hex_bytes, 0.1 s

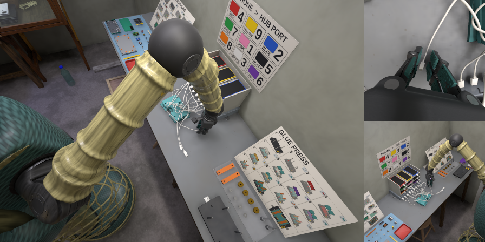R 203 908 450, -6 100 0, 6 1 100, 22. Base. Camera 943, 9 87 48, 100 -10 0

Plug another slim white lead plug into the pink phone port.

80C80581D7F980E82FCD6800800800
